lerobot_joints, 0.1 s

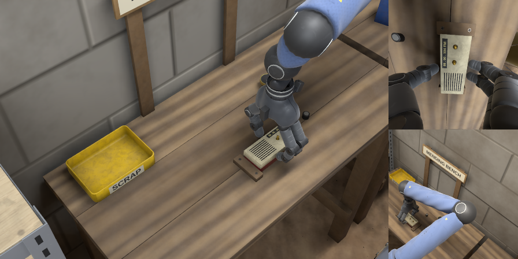R joints 126 19 -105 128 -67 25 18, 519 32 888, 0 -1 -100, -100 -3 0, 63, tips 0 -44 170, 15 42 172, -15 42 172. Torso joints 460. Base. Camera 43 625 1820, 52 -39 -76, -63 -78 -3
{"j1.pos": 126.2, "j2.pos": 18.6, "j3.pos": -104.8, "j4.pos": 128.4, "j5.pos": -66.8, "j6.pos": 25.3, "j7.pos": 18.4, "grip.pos": 41, "thumb_x.pos": 0.0, "thumb_y.pos": -43.5, "thumb_z.pos": 170.4, "index_x.pos": 15.2, "index_y.pos": 42.3, "index_z.pos": 171.9, "middle_x.pos": -15.2, "middle_y.pos": 41.7, "middle_z.pos": 171.6, "t1.pos": 459.9, "forward.pos": 0.0, "left.pos": 0.0, "turn_left.pos": 0.0}

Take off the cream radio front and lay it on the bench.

{"j1.pos": 125.7, "j2.pos": 18.5, "j3.pos": -105.0, "j4.pos": 128.6, "j5.pos": -66.6, "j6.pos": 24.6, "j7.pos": 18.5, "grip.pos": 41, "thumb_x.pos": 0.0, "thumb_y.pos": -43.6, "thumb_z.pos": 170.4, "index_x.pos": 15.2, "index_y.pos": 42.4, "index_z.pos": 171.8, "middle_x.pos": -15.2, "middle_y.pos": 41.9, "middle_z.pos": 171.7, "t1.pos": 460.1, "forward.pos": 0.0, "left.pos": 0.1, "turn_left.pos": 0.0}
